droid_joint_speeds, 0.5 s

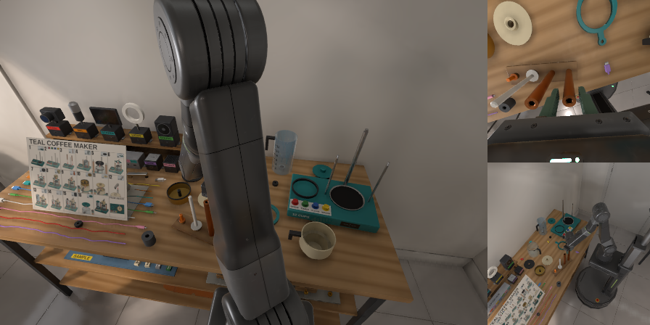R joints -37 28 114 0 39 51, 372 151 177, 0 0 -100, -26 -97 0, 36. Torso joints 529. Base. Camera -85 14 780, 76 12 -64, 15 -99 0

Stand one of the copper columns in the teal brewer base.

[0.00, -0.07, -0.02, 0.00, 0.09, 0.00, 1.00, 0.000, 0.000, 0.000, 0.000]
